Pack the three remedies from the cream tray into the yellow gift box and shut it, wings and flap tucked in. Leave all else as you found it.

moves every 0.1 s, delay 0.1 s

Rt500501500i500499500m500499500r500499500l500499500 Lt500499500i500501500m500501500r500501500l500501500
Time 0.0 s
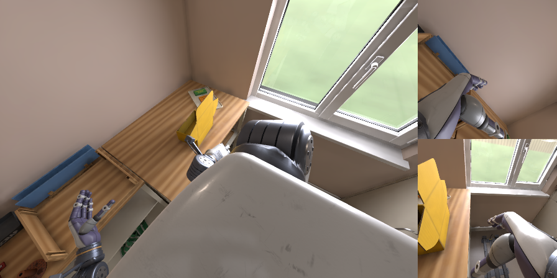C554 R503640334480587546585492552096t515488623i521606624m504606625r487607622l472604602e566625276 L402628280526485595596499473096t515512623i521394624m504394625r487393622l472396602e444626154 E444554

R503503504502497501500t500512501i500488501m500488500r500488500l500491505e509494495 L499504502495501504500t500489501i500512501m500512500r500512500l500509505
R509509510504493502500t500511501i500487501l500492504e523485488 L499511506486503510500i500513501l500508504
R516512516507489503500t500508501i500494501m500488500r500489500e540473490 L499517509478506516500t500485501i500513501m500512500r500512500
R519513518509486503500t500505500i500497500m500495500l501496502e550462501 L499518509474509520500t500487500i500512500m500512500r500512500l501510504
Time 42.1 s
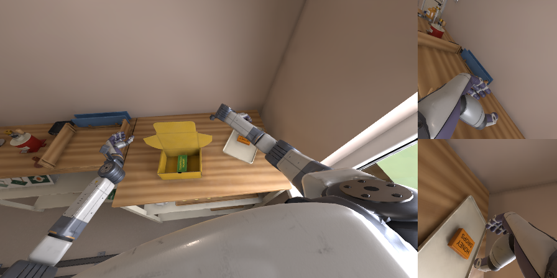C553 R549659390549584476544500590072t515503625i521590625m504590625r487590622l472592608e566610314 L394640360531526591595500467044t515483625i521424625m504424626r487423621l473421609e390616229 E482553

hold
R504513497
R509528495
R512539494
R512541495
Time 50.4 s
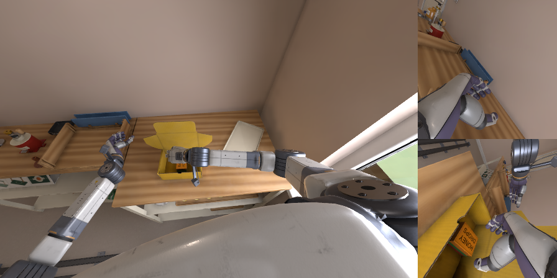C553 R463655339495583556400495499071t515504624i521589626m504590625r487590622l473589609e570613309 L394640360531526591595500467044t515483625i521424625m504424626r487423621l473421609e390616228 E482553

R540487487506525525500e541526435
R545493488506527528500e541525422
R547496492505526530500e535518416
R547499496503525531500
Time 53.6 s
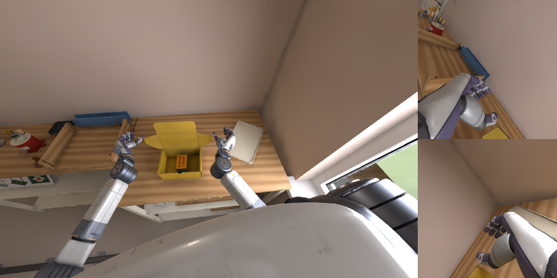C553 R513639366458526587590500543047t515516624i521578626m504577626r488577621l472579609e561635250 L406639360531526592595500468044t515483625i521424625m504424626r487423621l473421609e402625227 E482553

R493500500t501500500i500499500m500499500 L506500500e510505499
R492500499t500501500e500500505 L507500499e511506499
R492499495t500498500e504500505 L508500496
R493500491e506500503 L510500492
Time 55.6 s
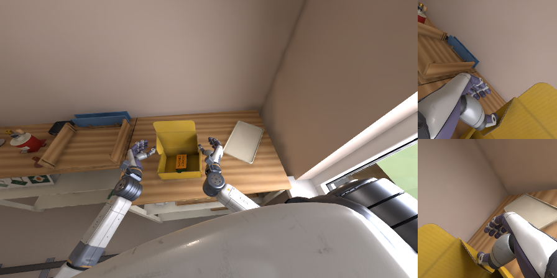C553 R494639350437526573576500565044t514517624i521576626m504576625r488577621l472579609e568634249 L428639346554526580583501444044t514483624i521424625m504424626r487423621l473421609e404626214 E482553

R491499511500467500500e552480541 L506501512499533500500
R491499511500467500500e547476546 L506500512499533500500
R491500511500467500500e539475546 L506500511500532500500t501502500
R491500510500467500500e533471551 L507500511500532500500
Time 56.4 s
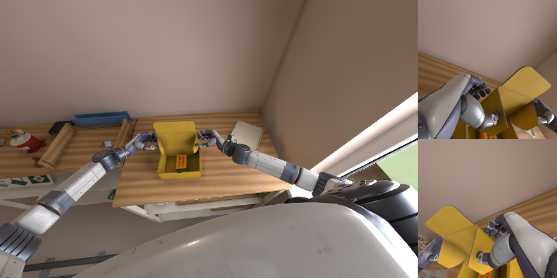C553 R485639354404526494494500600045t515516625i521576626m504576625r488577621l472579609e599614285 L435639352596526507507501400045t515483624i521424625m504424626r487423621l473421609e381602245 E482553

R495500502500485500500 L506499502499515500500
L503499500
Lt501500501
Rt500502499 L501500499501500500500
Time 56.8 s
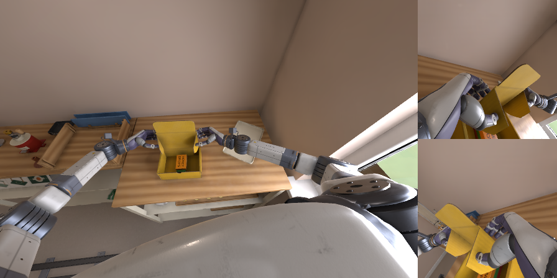C553 R484639355406525477476500597046t516515625i521576626m504576625r488577621l472579609e599607297 L437639352596526489489500401045t515484624i521424625m504424626r487423621l473421609e385599257 E482553

Lt501499501
L501500500500500500500
Lt501499500
Rt500502500 L501500500
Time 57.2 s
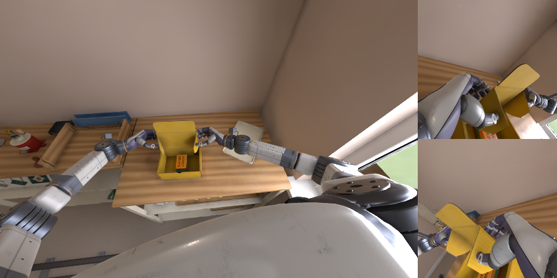C553 R484639355406526477476500597045t515516624i521576626m504576625r488577621l472579609e599607297 L437639352596526489489500401045t515483625i521424625m504424626r487423621l473421609e385599258 E482553

R498499500500501500500t500511500i500488500m500489500r500489500l500489500 L502500500500499500500t500488500i500511500m500512500r501511500l500512500
R495499500501503500500t500512500i500487500m500488500r500488500l500488500 L505499501501498500500t500487500i500512500m500513500r501512500l500514500
R491498500502505500500t500512500i500486499m500487499r500488500l500488500 L508498502502496500500t500487500i500513500m501513500r500512500l500513500
R488496500503506500500i500502499m500503499r500488500l500489500 L512496503503495500500t501492498i500503499m501502499l500505500
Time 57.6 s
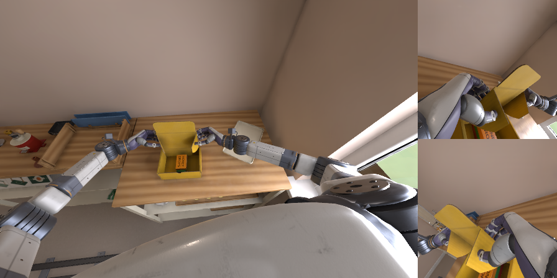C553 R482639355406526480479499598030t515522625i521567626m504567626r488567622l472569609e599607297 L438639352596526491490501400029t514477626i521433626m503433626r488433622l473432609e385599257 E482553

R487495501503505500500t501507498i500496498m500500499r500495500l500495500 L513495502503495500500t502492497
R488495501503505501500m500500499r500499500 L510496502503495500500t502489497i500505499m500503499r500505500l500504500
R490497502502505501500t501505498i500492499m500494499r500498499l500498500 L507497503502495500500t502492499i500507499m500505499r500506500l500505500
R492498502502505501500m500496500 L506498504502495499500i500508498
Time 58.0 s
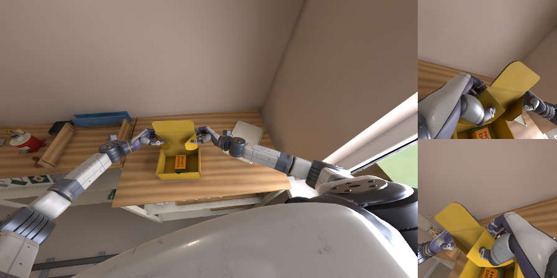C553 R478637356404526488486495599023t514528623i521564625m504566625r487562622l472562609e596611295 L442637354596527499497505400017t515468623i521436625m504436625r487439622l473437609e385601254 E482553

R495498503503505500500t502505499m500497500r500499500 L505499504502495499500t501495499i499506498m500503499
R497498503503504500500t502507499r500499500 L503499503503496500500t501494498l500501500
R498498503502503501500t502508499i500496500m500499500 L502498502503497500500t501493498m500502500
R498499502501502501500t502509498i500494499m500498500 L501499502501498500500t501493498i500503500m500502500r500501500l500501500
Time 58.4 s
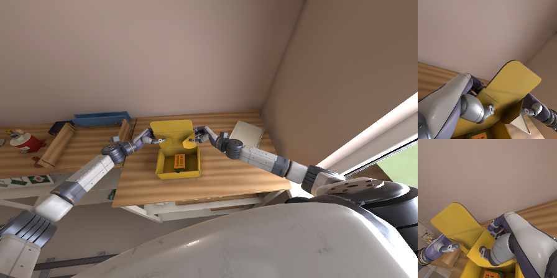C553 R476637357404526495492492599018t514529623i521562625m504562624r487560622l472560609e593615292 L443637356596526505503508400008t515463623i520442624m504440624r487442621l473440609e385603253 E482553

R499500500500502500500t502509498i500493499m500497500r500499500l500499500 L501500501500498500500t501493498i500504499
Rt502510498i500491498m500496500r500498500l500498500 Lt501492498i500506499m500502500l500501500
Rt502511497m500497499l500497500 Lt501490497i500507498m500503499r500502500l500502500
Rt501511497i499491497m500496499 Lt501489497i500508498
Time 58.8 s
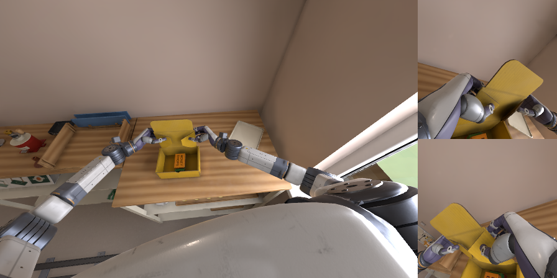C553 R476637358403526497494491599010t515534623i521558625m504559625r487559621l472558609e592616291 L443637356596526508506509401006t515463623i520442624m504442625r487443622l473441609e385603252 E482553

Rt501511497i499491497r500498499l501497500 Lt501487495i500509497m500504498r500503500l500502500
Rt501511497i499491497m500497500 Lt502485495i500509497m500504498r501503499
Rt501511496i500491497m500497499 Lt502484494i500510496m500505498r501504498
Rt501512496i500490497m500497499l500498500 L497500500t501489496i499507498m500503499r501503499
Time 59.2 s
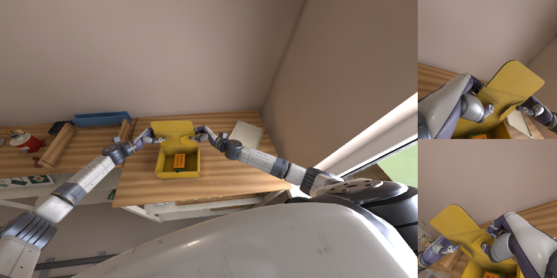C553 R476637358403526497494491599003t515538622i521555624m504556624r487557621l473555609e592616291 L443637356596526508506509401005t515463623i521443624m504443624r487444622l473443609e385603252 E482553

Rt501514495i499489496m500496499 L484500501t500497499i500502500m500501500r500501500
Rt501511496m500497499l500498500 L473500502t500501500i500498500m500498500r499498500l500498500
Rt501513496m500496499l500498500 L475500502t500503500i500496500m500496500r499496500l500496500
Ri500488496 L485498500501499500500t500506500i500494500m500493500r500492500l500493500
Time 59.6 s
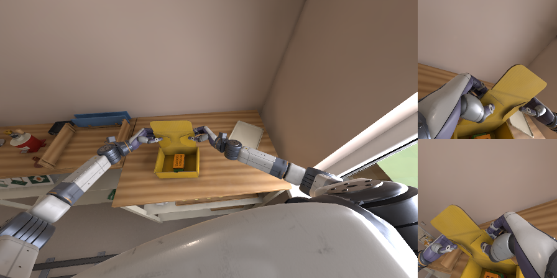C553 R476637358403526497494491599002t515538623i520555625m504555624r487556621l473553609e591616291 L437637356596526508506509401007t515464623i521442625m504442624r487443622l473443609e385603252 E482553

Rt501510497i500490497 L480491497505498502500t500520500i500481500m500485500r500478500l500484501
Rt500508497i500491497m500498499 L471481493510495505500t500535499i499470500m500472501r501472500l499471500
Rt500508497 L475469488516492508500t501542499i500463500m500465501r500464500l498468497
Ri500493497m500499499 L489461483521489510500t500531498i500471499m500472501r500470499l498471493
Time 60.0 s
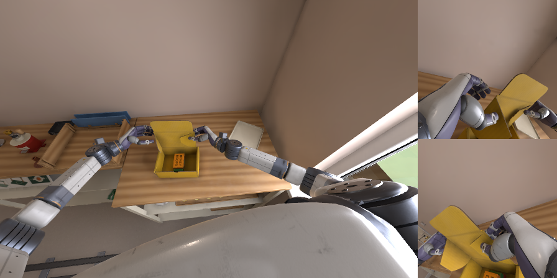C553 R476637358403526497494492599002t515537623i521554625m504554624r487556621l473552609e592616290 L428632355594529515510518402057t515491624i521417626m504420625r487418623l472419610e381601248 E482553

L498457481523488512500t500515498m500480499r500481499l501484494
Rt501508498i500494498 L503458482524488512500t500503499r500492499l501491496
Rr500501501 L508460486524489512500
R500500501t500508498i499493498m500498500l500499500 L514463490524489511500m500498500l500498499
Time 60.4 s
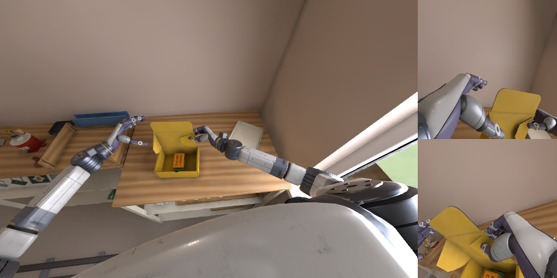C553 R476637358403526497494491599003t515536623i521554625m504554624r487556621l473552609e592616291 L427615349584536540519551416096t515513623i521394624m504395625r487394622l472397603e377602232 E482553

L523466495524488511500
Rt500509497i499492497m500497499r500499500 L532470498524488511500
L541474503523489511500
L546477508522489511500e561543510
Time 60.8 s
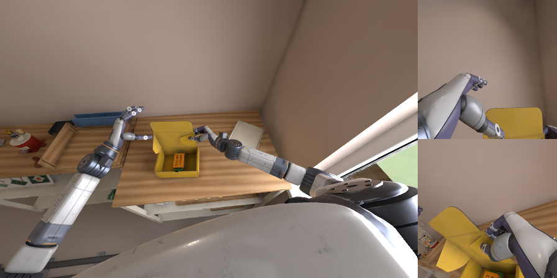C553 R476637358403526497494491599003t514536624i521554625m504554624r487557621l472552610e592616291 L436601348570531564520578441096t515512623i521394624m504393625r487394622l472395602e387614225 E482553

L545479514522488511500e573541517
L541480518523488511500e580535521
L533481522524488511500e582526526
L527484524524488511500e581515529
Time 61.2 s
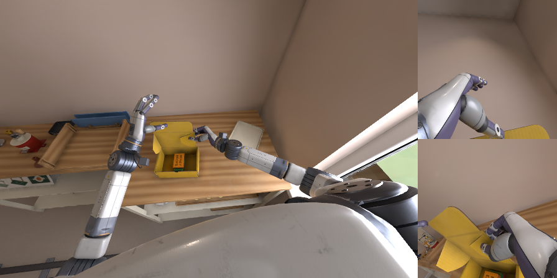C553 R476637358403526497494491599003t514536624i521553625m504554624r487556621l472552610e592616291 L453592355554518582513595471096t515512623i521394624m504393625r487394622l472395602e414630231 E482553

L526489523523489511500e573505529
L527496519520490510500e557499524
L525504509512494506500e533499511
L520508500505497503500e515500500
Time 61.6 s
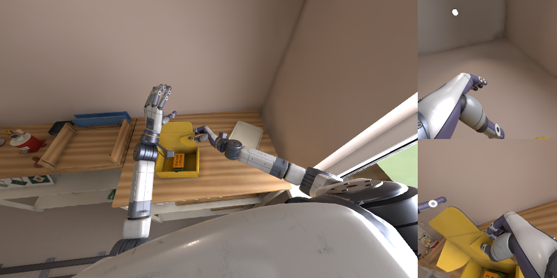C553 R476637358403526497494491599003t514536624i521553625m504554624r487556621l472552610e591616290 L462588363540498592501600502096t515512623i521394624m504393625r487394622l472395602e442633242 E482553

L511507496e504501496
L504503497
hold
hold
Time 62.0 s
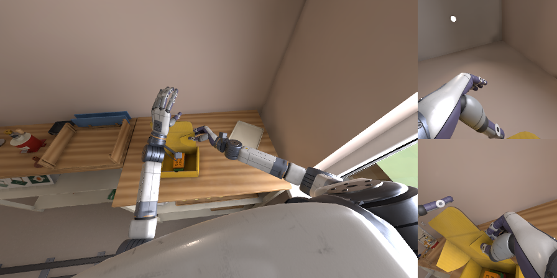C553 R476637358403526497494491599003t514536624i521553625m504554624r487556621l472552610e592616291 L467590363538497592499600504096t515512623i521394624m504393625r487394622l472395602e447633242 E482553

hold
hold
hold
hold
hold
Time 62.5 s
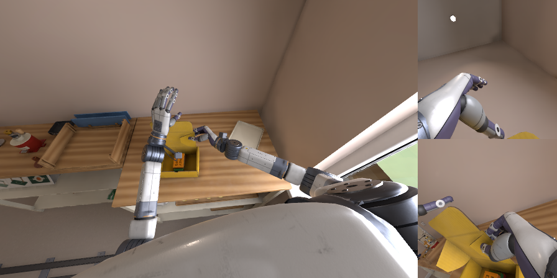C553 R476637358403526497494491599003t514536624i521553625m504554624r487556621l472552610e592616291 L467590363538497592499600503096t515512623i521394624m504393625r487394622l472395602e447633242 E482553

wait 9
Rm501497499r500499500l499499500
hold
hold
hold
R500500500 L499504495e495501495
Ri500492497r500499500l501499499 L499507489e490503489
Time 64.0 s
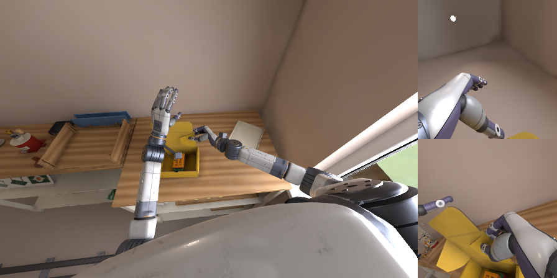C553 R476637358403526497494491599002t514536624i521553625m505553624r487555621l471551610e592616291 L467590363538497592499600503096t515512623i521394624m504393625r487394622l472395602e446633242 E482553

R500501500 L498510486500501500500e487503485
L498509485e488503486
Rt500510497m500497498r500499500 L499510484e492503484
Rt501513496i499492497 L500511483
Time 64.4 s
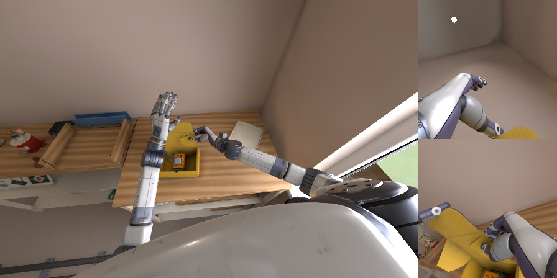C553 R476637358404526497494491599003t514535624i521553625m505553624r487555621l472551609e591617291 L466593358539497592499600504096t515510623i521394624m504393625r487394622l472395602e442634237 E482553

Rt502515495i499491497m500496498r501498499l501500500 L501512481
Rt503517495m500497499 L500513479t499507498
R500499500l502499500 L500517477t500509497
R500499500501500500500t504517495i499493497 L500521477t500512496
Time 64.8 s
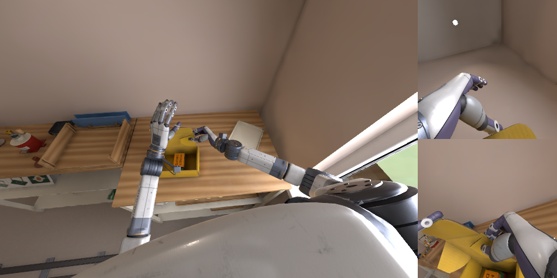C553 R476637358404526497494491599002t512534624i521551625m505552624r488553621l472552610e591617290 L466597350539497592499600504096t515505625i521394624m504393625r487394622l472395602e442635229 E482553

R500499497503500501500t505517494i499494497 L500526479498500500500t500514495
R500499494506500501500i499493497r499500500l502497499 L499529482496500499500t499515495e495500476
R499500490509500500500t505515495i499491496m500496498 L499530484493500499500t498512495
R499501487512500500500i499490496 L499528485490500498500
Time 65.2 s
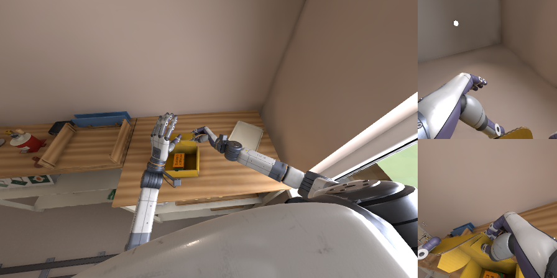C553 R476637357403525498494487599002t513536624i521553625m505553624r488554621l472552610e590619287 L467605341539499592500600501096t517511622i521394624m504393625r487394622l472395602e442636218 E482553

R500503485514499500500 L499527486487500498500t498503499
R501504484516499500500 L499528488485500498500t498501500
R501505484518499500500 L499530490485500498500t499499501
R501506484519498500500e467518457 L498531492485500498500t499500501
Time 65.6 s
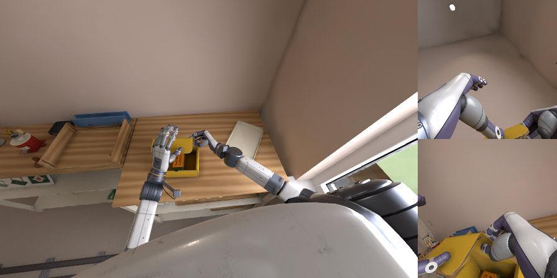C553 R476638352403526502493468595002t513535624i521552625m504552624r487554621l472551609e583628272 L466616336540513591503599485096t516512622i521394624m504393625r487394622l472395602e439635209 E482553

R501506484519497499500e469513465 L499531494488500498500t499500500
R501507484520497498500e473509473 L499532496491500499500
R500509484520497498500t505516495r501499500e480506481 L500532497494500499500
R500510484520496498500e489503491 L500531498496500500500t499504499
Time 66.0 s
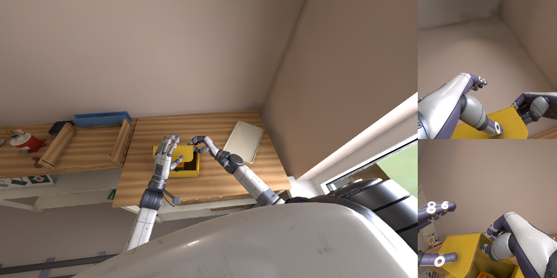C553 R477641346404526506490444582002t513535624i521552625m504552624r487554621l473550609e571634258 L466629333541527587506595468096t516505624i521394624m504393625r487394622l472395602e438634204 E482553

R500510486519496498500e496501498 L500529500t499503500
R500510488518497498500e499500501 L500525501t499502500
R500511489517498498500e500500503 L500520500t499501499
R500511490516498498500e501500504 L500516498t499500499
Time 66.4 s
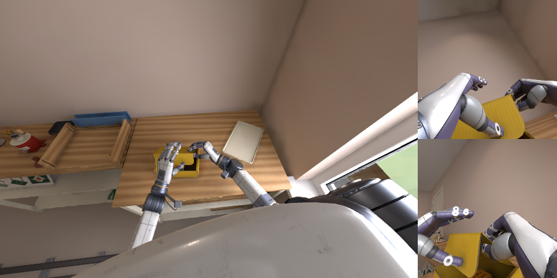C553 R477645340404527509485424564002t514535624i521552625m504552624r488553621l473550609e568634255 L466640332541530586506593465096t516509624i521394624m504393625r487394622l472395602e440634204 E482553

R500512491515499498500e500500505 L500511496499499500500t499499500
R499512491515500499500e499500506 L499505494498500499500t499498501
R499511493512500500500e499500506 L498497493496500499500
R499509495508500500500e500500505 L496489492494500499500t499496501
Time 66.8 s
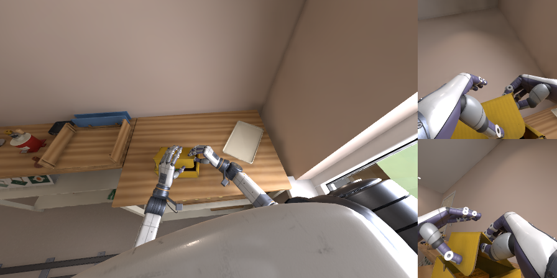C553 R477649336404526514483412545002t514536624i521553626m504552624r488553621l473550609e567634257 L466645330540531586506593463096t516511623i521394624m504393625r487394622l472395602e441634203 E482553

R500505498504500499500e502500505 L493479495494500499500t499497500
R500503499e503499505 L490473499494500499500t499499500
Re502499504 L489471502494500499500t500504500
Ri499488495l499500500 L489473505494500499500t500504500
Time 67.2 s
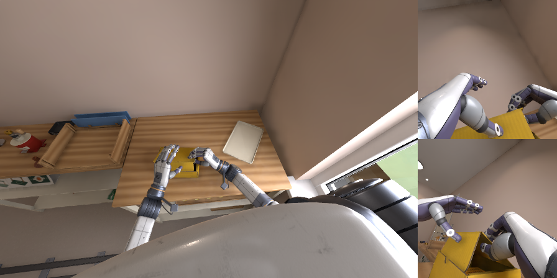C553 R477651335404525516483409538002t515536624i521553626m504552624r488553621l473550609e568634258 L464638328541538583508589455096t515508623i521394624m504393625r487394622l472395602e434633198 E482553

R500501500500500500500 L488481514495500499500
L487490522495500499500
L486498527495500499500
R500501501 L488504526496500499500
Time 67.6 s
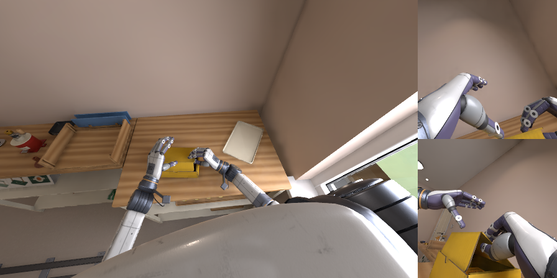C553 R477652335404524516483409538002t515536624i520553625m504552624r488553621l472550609e568634259 L459630333542544580509585449096t515512623i521394624m504393625r487394622l472395602e422631203 E482553

L492512518
L497518508499500500500
L500514502
hold
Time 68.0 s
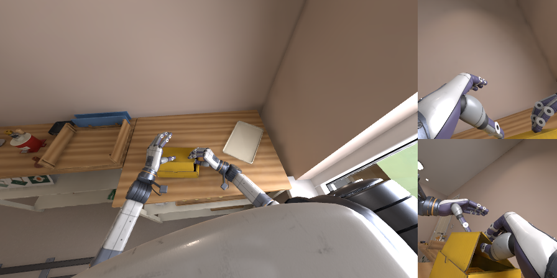C553 R477652335404524516483409538002t515536624i520553625m504552624r488553621l472550609e568634259 L455634340542547578510583445096t515512623i521394624m504393625r487394622l472395602e419632210 E482553

hold
Lt500502499
Rt502515494
R500500500 Lt500503499
hold
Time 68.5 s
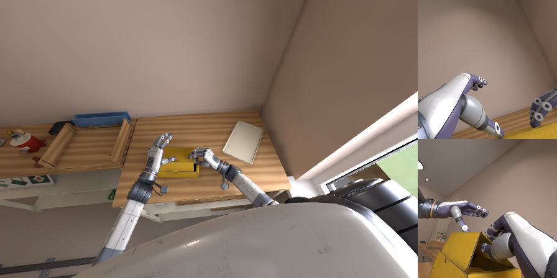C553 R477652335404524516483409538002t515536624i520553625m504552624r488553621l472550609e568634259 L455636340542547578509583445096t515511623i521394624m504393625r487394622l472395602e419632211 E482553

Lt500503499
Lt500503499
Rt502509497i500493497m500499499 L500500500500501500500
Rt500502500i500499500m500499500 L500500500500504500500t500504499
R504500501t500498500i500502500m500502500r500502500l500502500 L500500501500506500500
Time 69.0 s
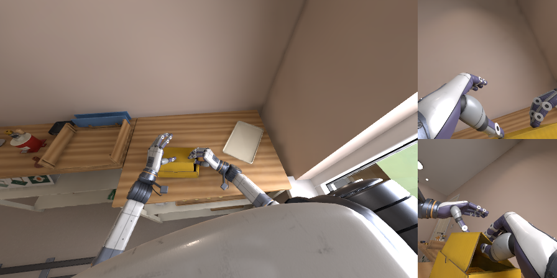C553 R477652335404524516483409538003t514535624i520553625m504552624r488553621l472550609e568634258 L456636340543547577509583445096t515511623i521394624m504393625r487394622l472395602e419632211 E482553

R512500501t500497500i500504500m500504500r500504500l500504500
R521500501t500493499i499513500m500509500r500509500l500510500
R527498500t500481499i500523499m500520501r500520501l500527500 Lt499503498
R527497499t501468498i500527500m500531501r500527501l501529502
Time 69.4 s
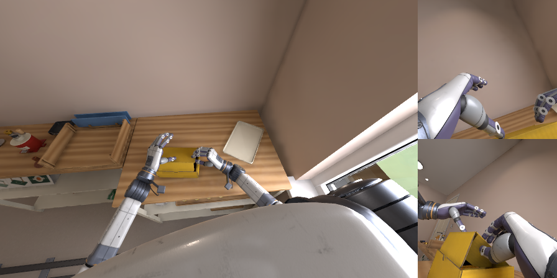C553 R483652335404525516483409538016t514529624i520561626m504558624r488559621l472557609e571633258 L456636340547547575507583445096t516512623i521394624m504393625r487394622l472395602e415630212 E482553

R526497499499500501500t501464500i501534500m500534502r500532502l499537496
R526494498497502503500t501474499i501530499m500527502r500527501l498528493 L499504498t499503499
R527488495494505506500t500486499m500522500r500520499l500518492 L499512494
R528483491492507509500t500495499r500513498 L499519491
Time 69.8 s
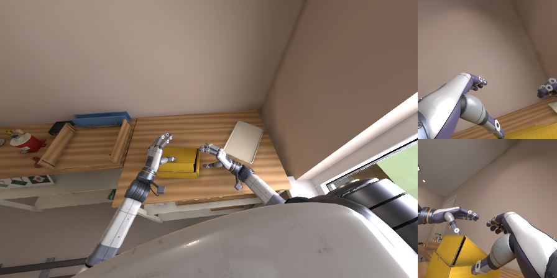C553 R493649335404523517486410541093t515491624i521601625m504596627r488595623l471598606e578631255 L456636340546547575506583445096t516512623i521394624m504393625r487394622l472395602e415630212 E482553

R527481489490508511500r500509499l501505497 L500523491
R525481489490508511500t500499500 L500524493
R522482491491508510500 L500524495t498504498
R517486493493506508500 L500519497
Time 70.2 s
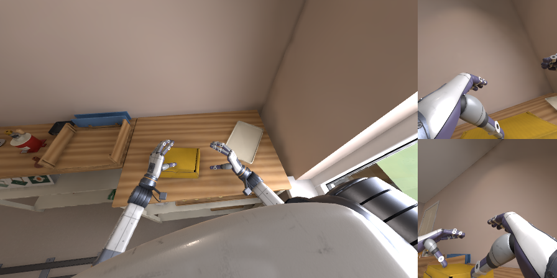C553 R504641331404512525503415553096t515488623i521605624m504606626r488607622l472603603e582629243 L455646337546547575506583445096t515512623i521394624m504393625r487394622l472395602e419631209 E482553

R509493496 L500511498t499503499
hold
R500500501
hold
